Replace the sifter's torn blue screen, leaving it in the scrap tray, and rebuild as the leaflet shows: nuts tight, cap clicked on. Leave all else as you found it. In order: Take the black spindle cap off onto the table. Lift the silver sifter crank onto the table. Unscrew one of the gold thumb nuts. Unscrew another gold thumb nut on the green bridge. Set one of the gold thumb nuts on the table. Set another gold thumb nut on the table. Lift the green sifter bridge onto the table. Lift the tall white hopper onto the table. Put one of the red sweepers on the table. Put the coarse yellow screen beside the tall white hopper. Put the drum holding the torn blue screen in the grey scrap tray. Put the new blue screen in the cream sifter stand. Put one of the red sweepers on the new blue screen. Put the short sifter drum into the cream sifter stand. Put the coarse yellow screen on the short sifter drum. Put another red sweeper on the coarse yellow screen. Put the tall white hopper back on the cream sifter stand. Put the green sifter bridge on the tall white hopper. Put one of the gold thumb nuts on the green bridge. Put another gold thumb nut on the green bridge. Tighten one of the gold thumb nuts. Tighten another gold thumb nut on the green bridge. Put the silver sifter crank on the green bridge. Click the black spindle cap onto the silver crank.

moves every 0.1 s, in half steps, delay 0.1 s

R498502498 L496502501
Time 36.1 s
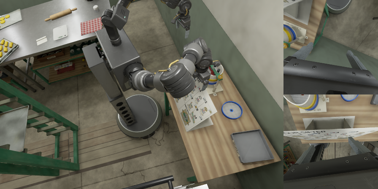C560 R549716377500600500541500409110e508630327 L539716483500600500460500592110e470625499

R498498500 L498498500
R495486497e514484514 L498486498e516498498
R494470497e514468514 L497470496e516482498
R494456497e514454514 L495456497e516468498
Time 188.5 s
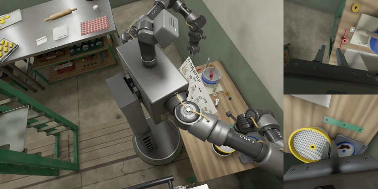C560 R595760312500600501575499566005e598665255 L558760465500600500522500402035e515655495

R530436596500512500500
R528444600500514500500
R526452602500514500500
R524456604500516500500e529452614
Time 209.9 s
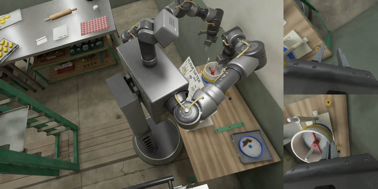C560 R601748422500600500597500522004e591652364 L590760479500600500554500584039e532663479

hold
hold
hold
R498496496
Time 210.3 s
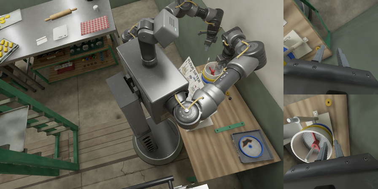C560 R601749422500600500597500522022e591652364 L590760479500600500554500584039e532663479

R496476496
R498452494500498500500
R497432482500492500500
R497428464500484500518
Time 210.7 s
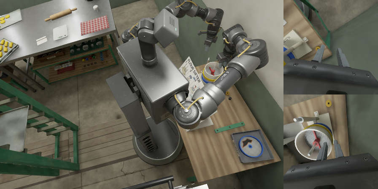C560 R601743421500600500597500523022e591649364 L590760479500600500554500584039e532663479

R499442438500476500500
R503466411500470500500
R506492393498464500500 L496500496
R505512385498458500500e538486417
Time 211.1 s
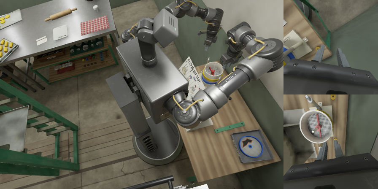C560 R602733409500600500592500539022e596639352 L590760479500600500554500584039e532663479

R505526385498450500500e534492417
R503534387500446500500
R504540391500444500500
R504544393500444500500
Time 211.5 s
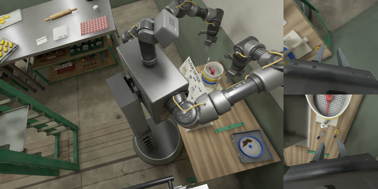C560 R603737387501600501573499568040e604636334 L590760479500600500554500584039e532663479

R504550393498442500500
R504554395498442500500e524542422
R502556398498440500500e525562412
R502558400500442500500e521572406
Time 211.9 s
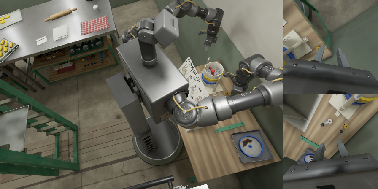C560 R604747366500600500542500591040e609640318 L590760479500600500554500584039e532663479

R504562399500444500500e513576409
R504566401500448500500e505570413
R503568404500452500500e498570418
R503570408500456500500e494570418
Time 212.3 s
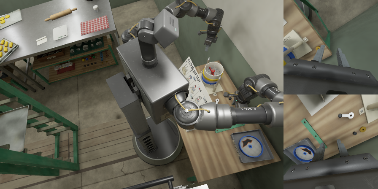C560 R606759347500600500505500600040e611654298 L590760479500600500554500584039e532663479

R501572416500462500500
R502572426500470498500e488556447
R500566446500480498500e489556461
R499550466500488498500e492546477 L494502500500498500500
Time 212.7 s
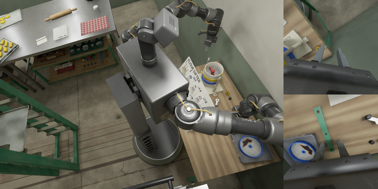C560 R607774331500600500482500598040e609666282 L590760479500600500554500584039e532662479

R499528486500494500500e498526496 L494500500
Re501514508
hold
hold
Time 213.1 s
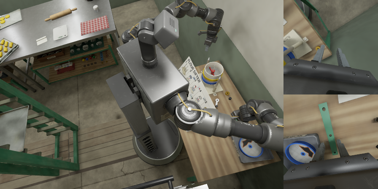C560 R607778328500600500478500597040e608672278 L590760479500600500553500585039e532663479

hold
hold
hold
R496500502
R496500504
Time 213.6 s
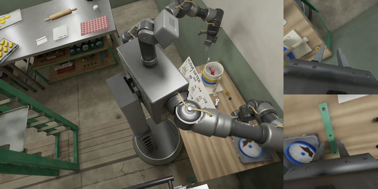C560 R607778328500600500478500598040e608672278 L590760479500600500553500585039e532663479

hold
R498500500
hold
hold
R498522500
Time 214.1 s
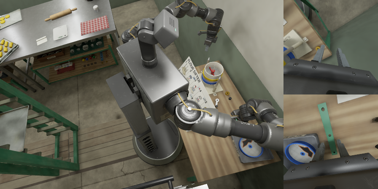C560 R607778329500600500478500598040e608672278 L590760479500600500553500585039e532663479

R498542500
R496552498
R498548498
R498534498
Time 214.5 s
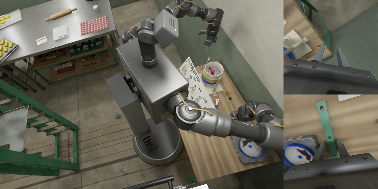C560 R607785329500600500478500598040e608676280 L590760479500600500553500585039e532663479

R498520500
R496508500
R496504500500500498460
hold
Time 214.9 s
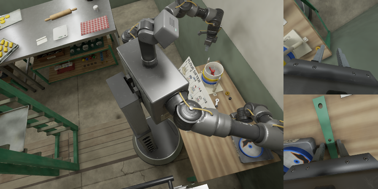C560 R607789329500600500478500598040e608679281 L590760479500600500553500585039e532663479

hold
hold
R498496500
R498474500500504500500
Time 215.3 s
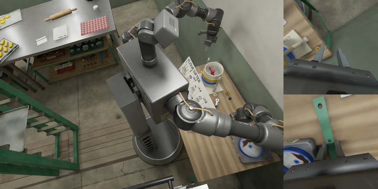C560 R607790329500600500478500598026e608680281 L590760479500600500553500585039e532663479

R496444504500508500500
R493412515500518500500e509444507
R490394527500528500500
R487386543500536500500
